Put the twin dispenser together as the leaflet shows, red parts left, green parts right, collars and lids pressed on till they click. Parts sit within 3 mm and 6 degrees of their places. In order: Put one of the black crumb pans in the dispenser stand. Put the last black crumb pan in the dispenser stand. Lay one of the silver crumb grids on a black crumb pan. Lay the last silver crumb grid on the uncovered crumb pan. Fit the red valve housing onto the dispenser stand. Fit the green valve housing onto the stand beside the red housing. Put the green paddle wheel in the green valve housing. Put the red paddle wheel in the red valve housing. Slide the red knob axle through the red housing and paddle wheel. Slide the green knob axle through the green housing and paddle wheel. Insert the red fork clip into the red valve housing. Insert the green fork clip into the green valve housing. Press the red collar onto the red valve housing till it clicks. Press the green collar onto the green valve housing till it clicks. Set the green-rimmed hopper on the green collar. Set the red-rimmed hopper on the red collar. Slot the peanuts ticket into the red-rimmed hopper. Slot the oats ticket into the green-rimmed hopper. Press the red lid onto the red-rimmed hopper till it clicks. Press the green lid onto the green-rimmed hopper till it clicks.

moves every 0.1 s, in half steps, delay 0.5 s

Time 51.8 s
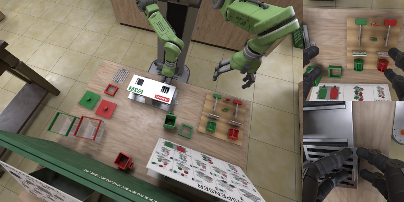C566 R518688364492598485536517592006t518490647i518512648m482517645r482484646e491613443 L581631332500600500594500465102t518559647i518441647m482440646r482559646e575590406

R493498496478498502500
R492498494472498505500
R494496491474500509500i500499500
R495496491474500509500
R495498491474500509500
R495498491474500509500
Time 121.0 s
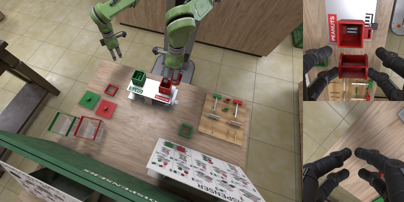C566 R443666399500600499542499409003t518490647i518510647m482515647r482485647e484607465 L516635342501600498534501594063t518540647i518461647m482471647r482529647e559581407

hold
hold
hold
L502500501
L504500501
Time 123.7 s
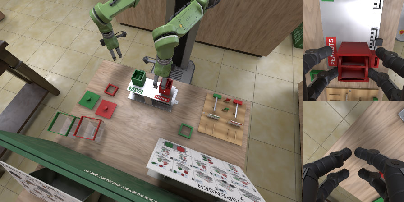C566 R443666399501600499542499409003t518490647i518510647m482515647r482485647e484607465 L510650343500600498535502593063t518540647i518461647m482471647r482529647e556586407

Lm500503500r500498500
Lm500504500
Lm500503500r500497500
hold
hold
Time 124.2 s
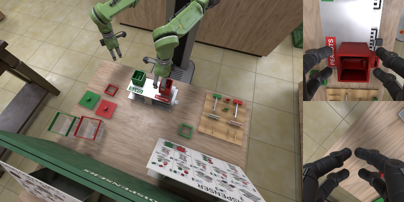C566 R443666399501600499542499409003t518490647i518510647m482515647r482485647e484607465 L510650343500600498535502593063t518540647i518461647m482457647r482542647e556586407

L502480501
L504464501500502500500
L517464502500512500500
L534476503501526502500
L559486503499538504500
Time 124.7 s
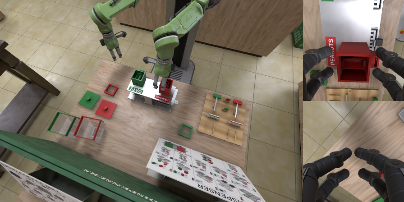C566 R443666399501600499542499409003t518490647i518510647m482515647r482485647e484607465 L510650343500600498535502593063t518540647i518461647m482460647r482540647e557586407

L579494502500544506500
L593502500499546504500
L595506500497544505500
Re499498498 L597510499497544505500e549536520
L596514497497542503500
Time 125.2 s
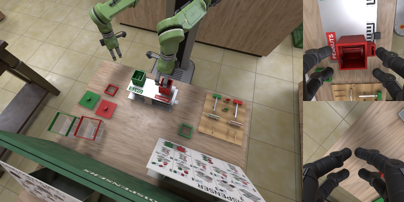C566 R443666399501600499542499409003t518490647i518510647m482515647r482485647e484607465 L516643343497600497550504587063t518540647i518461647m482460647r482539647e561587409

L596516495495540503500
L596518495495536503500
L597524493494534502500
L598528488492532500500
L597530484492528500500
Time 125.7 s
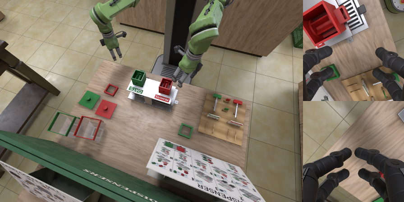C566 R443665399501600499542499409003t518490647i518510647m482515647r482485647e484607465 L537645343492600497577508563063t518540647i518461647m482460647r482539647e572593414

L598534486491526498500
L598536486491526496500
L596536489490526494500
L595534491490526494500
L594532496490528492500
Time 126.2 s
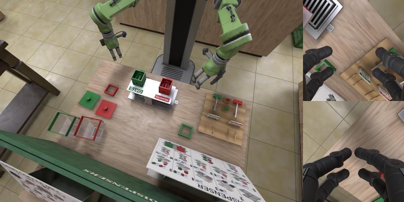C566 R443665399501600499542499409003t518490647i518510647m482515647r482485647e484607465 L562651340488599494592514536063t518540647i518461647m482460647r482539647e583600418

L595534498492530492500
L595536498492532492500
L593536498491534490500
L589540499491534490500
L584544498493534489500
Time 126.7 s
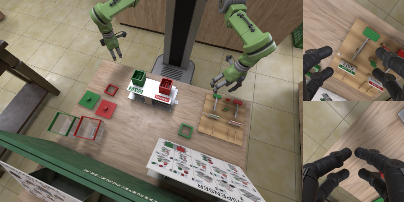C566 R443665399501600499542499409003t518490647i518510647m482515647r482485647e484607465 L587660336488599490598513512063t518540647i518461647m482460647r482539647e590605419

L574548499493532489500
L554546500494528491500
L532540502496520493500
L513522503497510495500
hold
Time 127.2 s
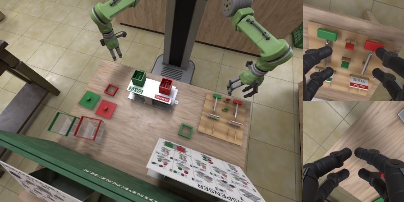C566 R443665399501600499542499409003t518490647i518510647m482515647r482485647e484607465 L611670335491599486598506483063t518540647i518461647m482460647r482539647e597608419

hold
hold
hold
hold
L498498501
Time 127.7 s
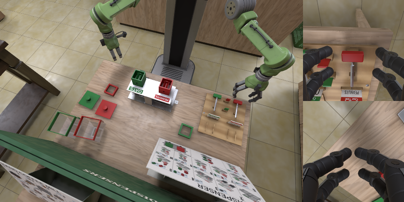C566 R444665399500600500542499409003t518490647i518510647m482515647r482485647e484607465 L621680335494599484594500465063t518540647i518461647m482460647r482539647e600610417

hold
L497498503
hold
L499498502
hold
Re500488500 L501508502e501486496
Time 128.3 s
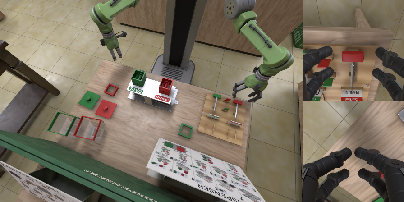C566 R444665399500600500542499409003t518490647i518510647m482515647r482485647e484607465 L621680335494599484594500465063t518540647i518461647m482460647r482539647e600610418

L501526502
L500540500498502501500
L501548502
L501538502
L501526502
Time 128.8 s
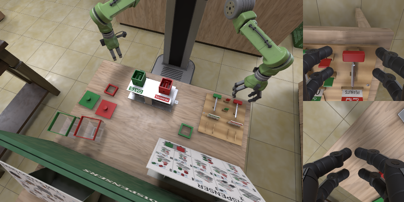C566 R443665399501600500542499409003t518490647i518510647m482515647r482485647e484606465 L620680335494599484594500465063t518540647i518461647m482460647r482539647e600609418

L501512502
L499504502
hold
hold
Lm500500499
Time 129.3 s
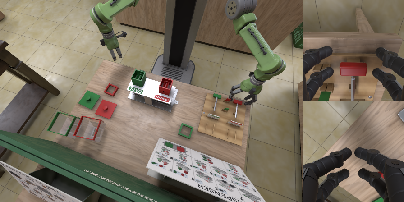C566 R443665399501600500542499409003t518490647i518510647m482515647r482485647e484605465 L621690335494598484593500464063t518540647i518461647m482460647r482539647e601609416

Lm500503500r500487500
Lm500515500
Lm500514500
hold
Lr500495500
Lr500492499
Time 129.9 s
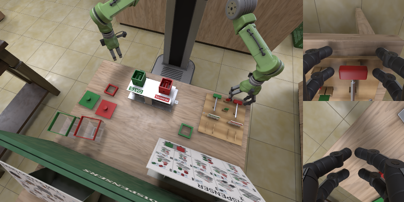C566 R443665399500600499542499409003t518490647i518510647m482515647r482485647e484605465 L621691335494598483593500464063t518540647i518461647m482462646r482539647e601609416

L501498502r500489498
Lr500486497
Lr500484496
Lr500484496
hold
hold
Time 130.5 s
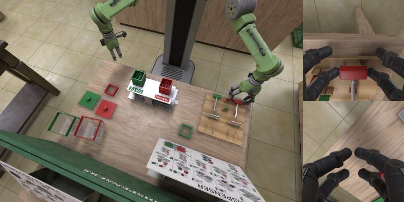C566 R443665399500600499542499409003t518490647i518510647m482515647r482485647e484605465 L621691335494598483593500464063t518540647i518461647m482471647r482529647e601609416

L499490502
L499478502
L501464502
L501456502
L501454502
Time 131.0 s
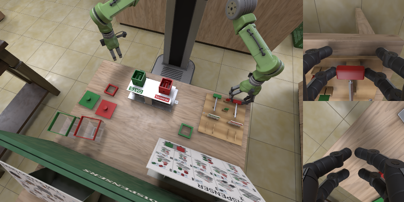C566 R443665399500600500542499409003t518490647i518510647m482515647r482485647e484605465 L621691335494598483593500464063t518540647i518461647m482466648r482524647e601609416

L499460502
L500474500
hold
hold
hold
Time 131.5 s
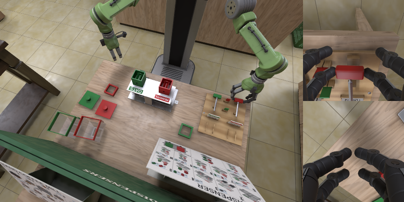C566 R443665399500600500542499409003t518490647i518510647m482515647r482485647e484605465 L621685335494598483593499464063t518540647i518461647m482466648r482523646e600609417

L475486500501504498500
L448474499501508496500
L421466500500512494500
L404466505502512491500
L393470510502508491500
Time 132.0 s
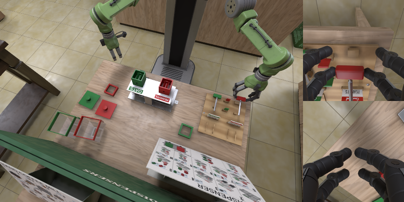C566 R443665399501600500542499409003t518490647i518510647m482515647r482485647e484605465 L621680335494598483593500464063t518540647i518461647m482466648r482523646e600608418

L391480519500502494500
L393494535499494496500
L399504548499490498500
L406508558500488500500
L410504565499488502500
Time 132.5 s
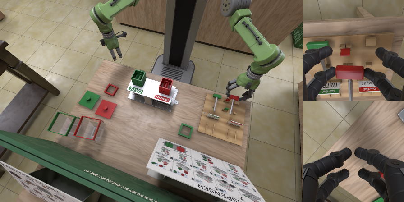C566 R444665399500600500542499409003t518490647i518510647m482515647r482485647e484605465 L607674335498599485591496458063t518540647i518461647m482466648r482523646e595608420

L414500575499490504500
L422494579499494504500
L425490584499496504500
L428486586498498507500
L430482587498500509500e519502555
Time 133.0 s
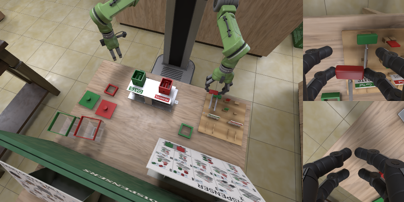C566 R443665399500600500542499409003t518490647i518510647m482515647r482485647e484605465 L580673344503599484592491462063t518540647i518461647m482466648r482523646e587610430

L432478586500502508500e521500548
L431476584500502508500e522496538
L428474579501504510500e522492527
L427474567501506510500
L428474548501506510500
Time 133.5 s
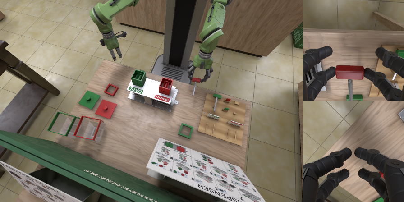C566 R443666399501600500542499409003t518490647i518510647m482515647r482485647e484605465 L559671364502598482594493468063t518540647i518461647m482466648r482523646e587610446

L442480515501504510500
L460488488500504508500
L479494483
hold
hold
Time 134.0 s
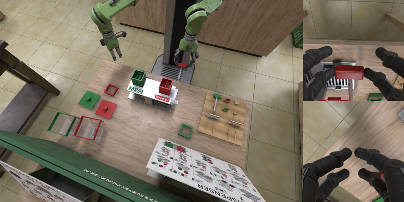C566 R443665399501600499542499409003t518490647i518510647m482515647r482485647e484605464 L541665384495598481594498466063t518540647i518461647m482466648r482523646e593609455

hold
hold
hold
hold
L502500499
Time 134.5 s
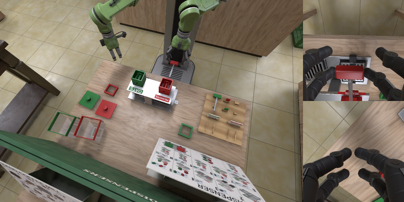C566 R443666399501600500542499409003t518490647i518510647m482515647r482485647e484605464 L531662384490598481593503463063t518540647i518461647m482466648r482523646e590609452

hold
hold
L503498503
hold
L500498500
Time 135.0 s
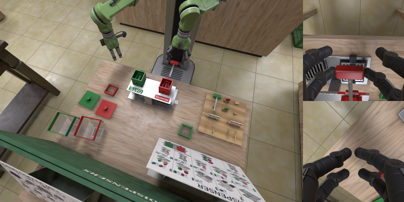C566 R443665399501600499542499409003t518490647i518510647m482515647r482485647e484605464 L532662384489598481593503463063t518540647i518461647m482466648r482523646e591609452

L499496498
L499496496
L498498494
L497498490
L497498488
